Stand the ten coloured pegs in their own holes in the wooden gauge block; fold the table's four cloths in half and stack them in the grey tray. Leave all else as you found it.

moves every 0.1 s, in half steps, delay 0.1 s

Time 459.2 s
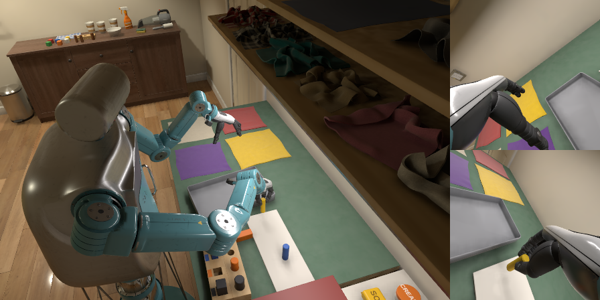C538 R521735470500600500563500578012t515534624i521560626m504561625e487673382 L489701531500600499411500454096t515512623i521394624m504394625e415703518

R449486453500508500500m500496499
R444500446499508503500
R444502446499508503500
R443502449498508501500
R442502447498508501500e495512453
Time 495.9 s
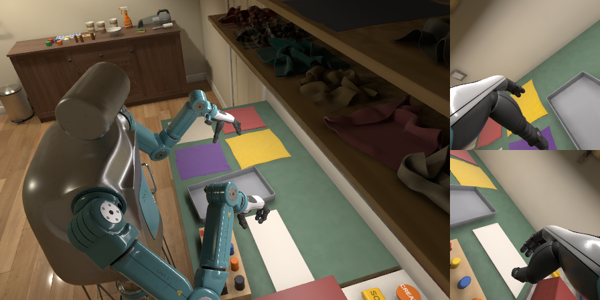C538 R508707420500600500584500554037t515521625i521573626m504573626e473691344 L488701533500600500411500454096t515512623i521394624m504394625e414703521

B499538501
B499544500
B498550501
L499500503 B498555501
B498560501
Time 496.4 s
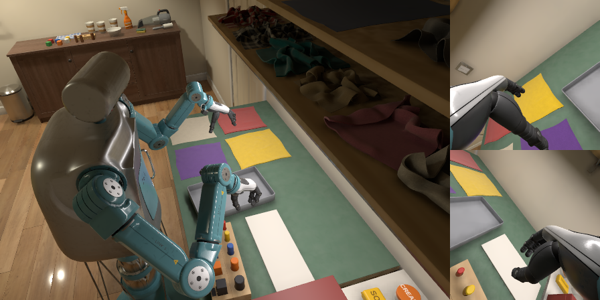C538 R503707442500600500584500554037t515521625i521573626m504573626e467691365 L482701555500600500412500453096t515512623i521394624m504394625e408703542

B499564501
B498567501
B498568501
B498570501
B498570501
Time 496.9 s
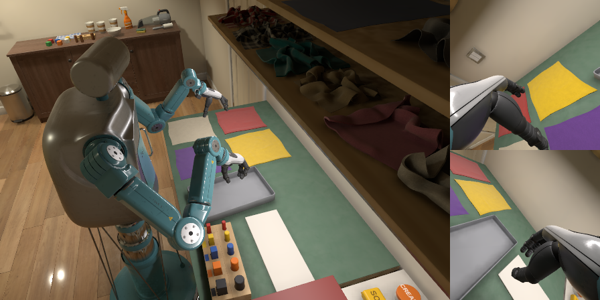C538 R494707477500600500584500554037t515521625i521573626m504573626e459691400 L473701590500600500412500453096t515512623i521394624m504394625e399703577

B498570502
B498568502
B498566501
B498563501
B499559501
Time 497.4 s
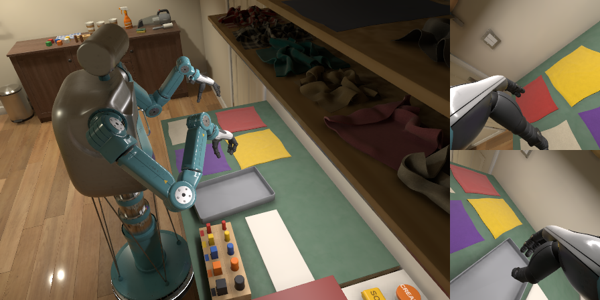C538 R485707514500600500584500555037t515521625i521573626m504573626e450691437 L463701627500600500412500453096t515512623i521394624m504394625e389703613

B499554501
B499548501
B498542501
B499535500
B499529500
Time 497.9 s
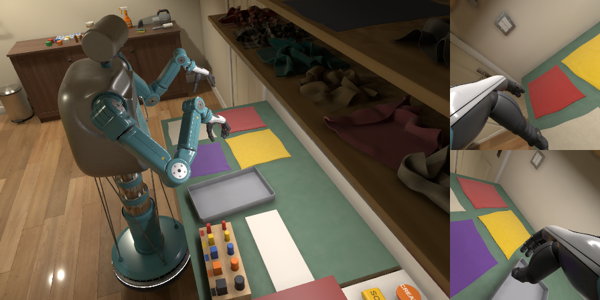C538 R477707542500600500584500555037t515521625i521573626m504573626e443691465 L455702655500600500412500452096t515512623i521394624m504394625e381703641

B499521500
B500513501
B500506500
hold
hold
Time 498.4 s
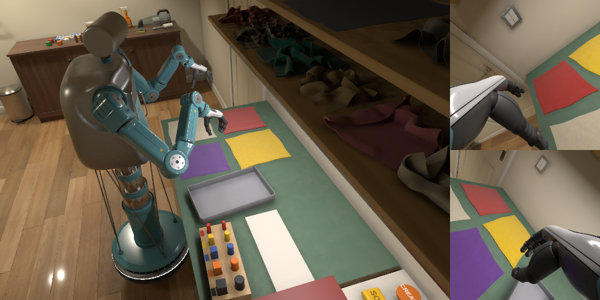C538 R475707552500600500584500555037t515521625i521573626m504573626e440691475 L452701665500600500412500452096t515512623i521394624m504394625e379703651

hold
hold
R497504499t500499500i500501500m500501500 L499504489t500498501i500502501m500502500
R492506498500502500500t500493500i500506500m500506500 L498506476500502500500t500493501i500507501m500508500
R486510496500504500500i500506500 L500510462500504500500t500489501i500511501m500512500
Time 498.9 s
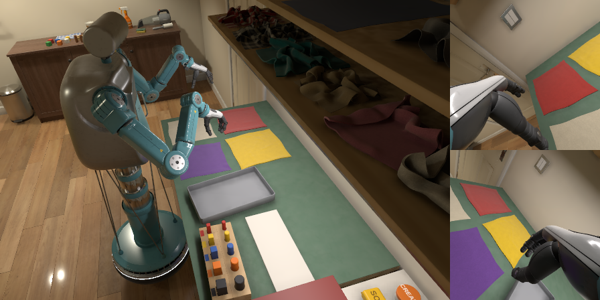C538 R474707552500600500584500555038t515521625i521573626m504573626e440691474 L452702664500600500412500452096t515511623i521395624m504394625e379703651

R481514494500506500500 L501514452500506500500t500487500i500513500m500512500
R476520493500506500500 L501518438500508500500t500488500i500511500m500512500
R473522492500506500500 L498520426500508500500t500488500i500511500m500512500
R473522492500506500500 L497522420500508500500t500493500i500510500m500511500
R473524492500508500500 L497522420500508500500t500494500i500504500m500505500
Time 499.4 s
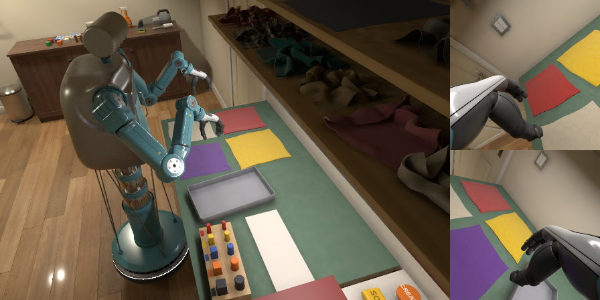C538 R469711550500600500586500551050t515514625i521579626m504579626e436694473 L452706650500600500410500457065t515493624i521414626m504413625e377706645

R473526492500508500500 L498522421500508500500t500496500i500503500m500504500
R474526494500508500500 L498522421498508501500t500498500i500502500m500501500
R477528495500508500500 L498520421498510501500t500490499i500508499m500504499
R478530494500508500500 L498522421500510500500t500499500i500501500m500501500
R481532494500508500500 L500522420500508500500
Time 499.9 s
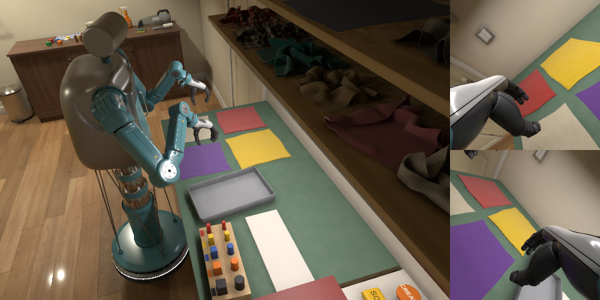C538 R462718548500600500590500544050t515514625i521579626m504579626e430698471 L452711629500600500407500464049t515485624i521422625m504421625e376710636

R484534495500508500500 L500522420500508500500t500503500
R486536496500506500500 L498522421500508500500t500501500e502504487
R487536498500506500500 L496526422500510500500e500502496
R490536499500508500500 L492538431500510500500e487504489
R492536498500508500500 L489548438498510501500e473510480
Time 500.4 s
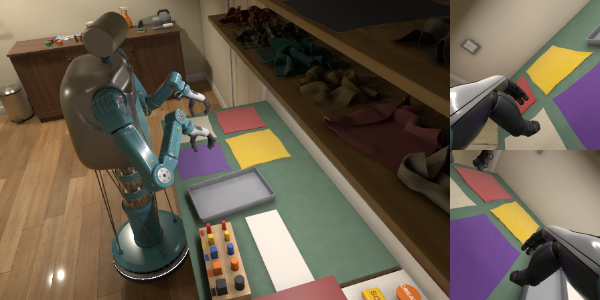C538 R458727547500600500592500539050t515514625i521579626m504579626e424701469 L451717608500600501404500472050t515486624i521421626m504421625e376712630

R494536497500508500500 L484560450498508501500e459510488
R495536498500508500500 L480568463500508500500e453508498
R494532501500506500500 L480564477499508498500
R494526501500504500500 L483552482499506498500
R497518499500504500500 L488540486498504501500
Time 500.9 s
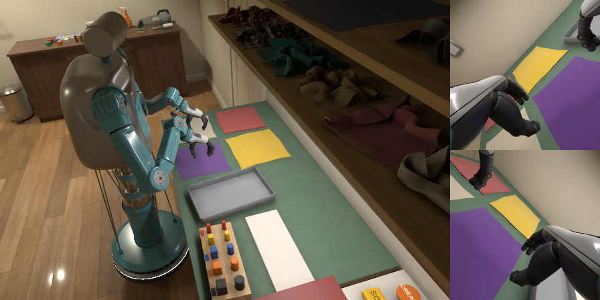C538 R456736547500600500595500532050t515514625i521579626m504579626e419704468 L447733596500600501402500479050t515486624i521421626m504421625e367714627

R499514498 L493530490498504501500
L497516495
R498504501
R500500500
hold
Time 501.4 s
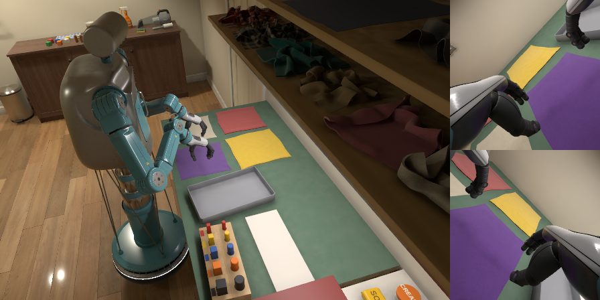C538 R456739547500600500595500530050t515514625i521579626m504579626e418704468 L445739594500600500402500482050t515486624i521421626m504421625e363714627

hold
R500500500
R500502500
R500508500 L500508500
R500516500 L500516500
R502526499 L498526501
R503536501 L498534501502498499500
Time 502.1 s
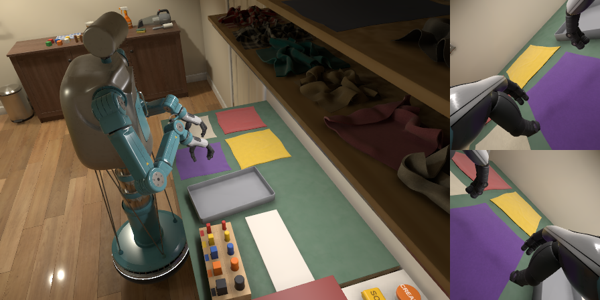C538 R456741547500600500595500530050t515514625i521579626m504579626e417705468 L445741594500600499402500482050t515486624i521421626m504421625e362714627

R503546501e494502497 L500546500
R503552501e492502498 L499552498
R504548500501502497500e490504499 L500550500
R503542501 L500540500500498500500
R502532499 L500530500
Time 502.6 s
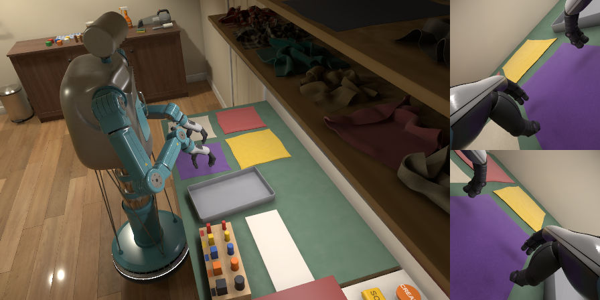C538 R457752547500600500595500530050t515514625i521579626m504579626e415705468 L445752594500600500402500481050t515486624i521421626m504421625e359715627

R500522500 L500522500
R500510500
R500504500
hold
hold
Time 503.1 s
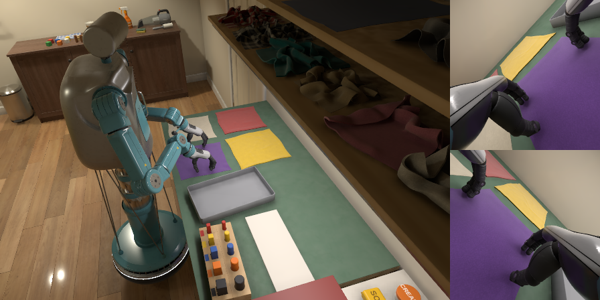C538 R457757547501600500596499530050t515514625i521579626m504579626e414706468 L445757594500600500402500480050t515486624i521421626m504421625e358715627

hold
R500502500 L500504500
R500504500 L500506500
R500504500
hold
hold
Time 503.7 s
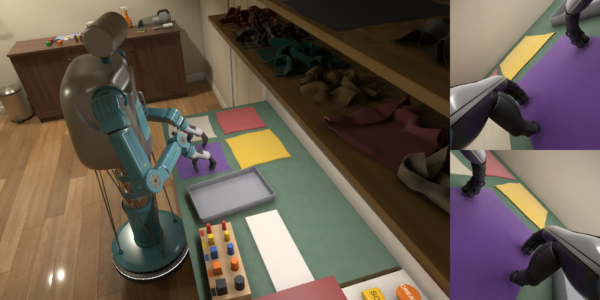C538 R457758547501600500596499529050t515514625i521579626m504579626e413706468 L445758594500600500402500480050t515486624i521421626m504421625e358715627

R500502500 L500502500
R500504500 L500506500
R500504500
hold
hold
R500504500 L500502500
L500504500
R500504500t501501500
hold
Rm501501500 Lm500499500
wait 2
Rt500506500i500495500m500495500 L500504500t500495500i500505500m500504500
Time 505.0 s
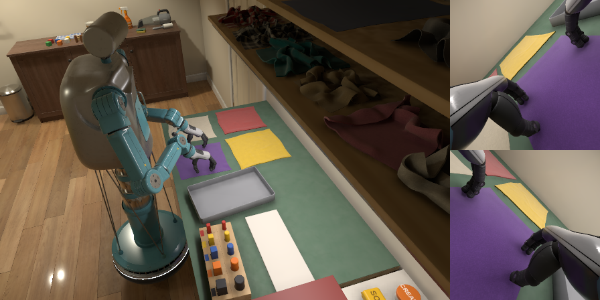C538 R457758547501600500596499529050t515514624i521579626m505579625e413706468 L445758594500600500402500480050t515486624i521421625m504421625e358715627

hold
Ri500495500m500495500 Lt500495500i500505500m500505500
Rt501505500i500494500m500495500 Lt500496500i500506500m500505500
Rt501505500i500494500m500495500 Lt500496500
Ri500494500m500495500 Lt500496500i500506500m500505500
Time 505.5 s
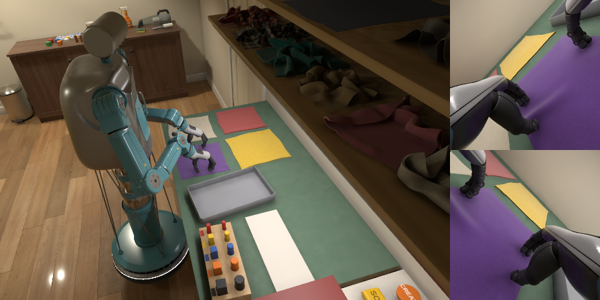C538 R457758547500600500596500530041t514516625i521571626m505573625e413706468 L445758594501600500402501480041t515482624i521426626m504427625e358715627

Rt501506500i500494500m500495500 Lt500496500i500507500m500504500
Rt501507500i500494500m500495500 Lt500495500m500504500
Ri500493500m500495500 Lt500495500i500508499m500505500
Rt501502500i500493500m500495500 Lt500495500i500508499
Ri500493499m500495500 Lt500495500i500507499m500505500
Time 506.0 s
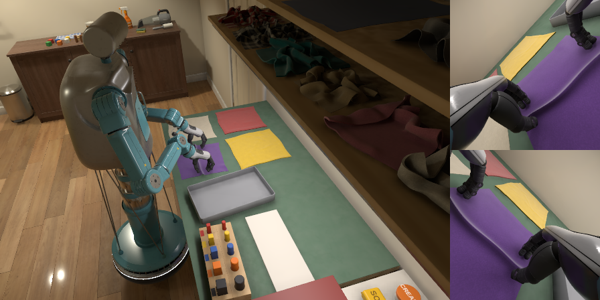C538 R457758547500600500596500530031t515518625i521562626m505565625e413706468 L445758594501600500402501480028t515477625i521433626m504434625e358715627

Ri500493499m500495500 Lt500495500i500506500m500505500
Ri500493500m500495500 Lt500494500i500505500m500505500
Rt500501499i500495500m500495500 Lt500493499i500505500m500505500
Ri500494499m500494499 Lt500492499i500506499m500505500
Ri500494499m500494500 Lt500498499i500506500m500505500
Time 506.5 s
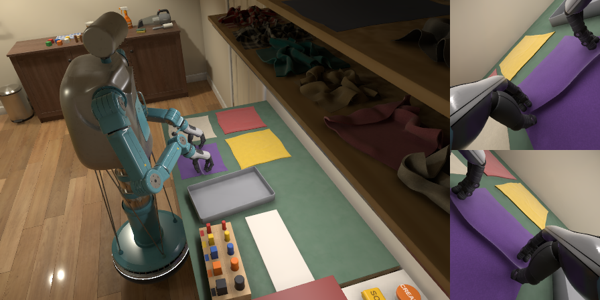C538 R457758547500600500596499530023t515518625i521553626m505558626e413706468 L445758594500600500402500480016t515472625i521441626m504441625e358715627

Ri500495499m500495500 Li500506500m500505500
Rm500495500 Li500506500m500505500
Rm500494499 Li500508499m500505500
Rm500494500 Li500503499m500505500
Rt500508499m500499499 Lm500505500
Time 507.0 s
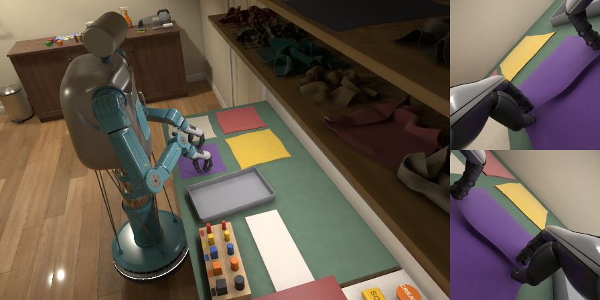C538 R457758547501600500596499530015t515518624i521547625m505550625e413706468 L446758594501600500402501480008t515471624i521447626m504449625e358715627

Rt501519497i499492497m500497498 Lt501494499i499505498m500501499
Rt502527494i498486493m500494496 Lt502484496i499510496m500504497
Rt503526492i498485492m500492496 Lt503474492i498515493m500507496
Rt502523493m501492497 Lt503473490i498515492m501507496
Rm501493497 Lt503473490m501506497
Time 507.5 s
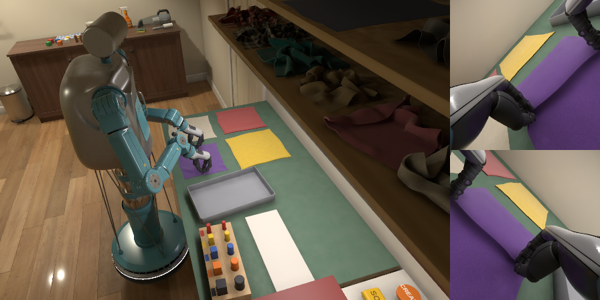C538 R457759547501600500596499530000t515530623i521544623m504546623e413706468 L445758594500600500402500480000t515469624i521455624m504453623e358715627

Rm500493497 Li497515492m501506497
Rt502523492 Li497516492
Rt502524492
Rm502493496 Lm499506497
Lt503474490
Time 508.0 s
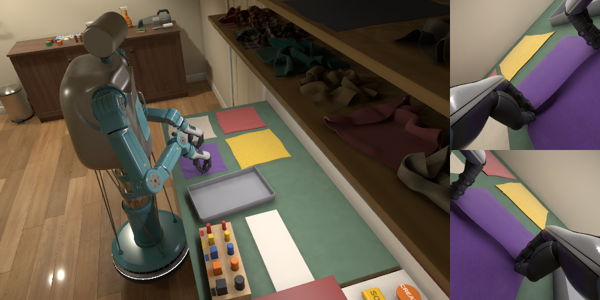C538 R457759547501600500596499530000t515531623i520545624m503545624e413706468 L445758594500600500402500480000t515468624i521454624m506454624e358715627

Lt503473490m499507497
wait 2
Lt503472490
hold
Lm502507497
hold
Lt503472489
hold
